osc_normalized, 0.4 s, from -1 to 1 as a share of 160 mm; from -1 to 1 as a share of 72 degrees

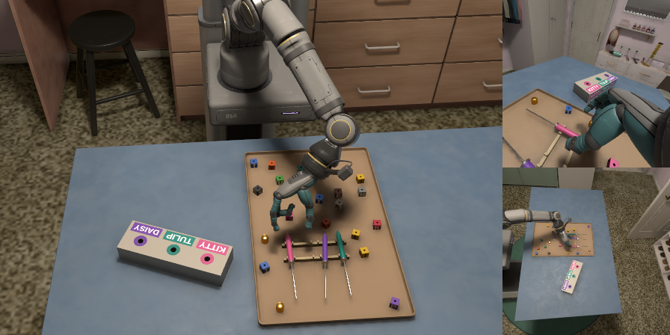R 612 55 919, 50 -1 -86, -1 -100 0, 36, tips 13 4 105, 13 69 105, 5 37 62. Base. Camera 1356 -87 1852, -70 6 -71, 8 100 0

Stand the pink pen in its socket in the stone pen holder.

[-0.001, -0.003, -0.065, 0.000, 0.000, 0.000, 0.64, 0.000, 0.073, 0.001, 0.000, -0.041, 0.001, 0.000, 0.000, 0.000, 0.000, 0.000, 0.000]
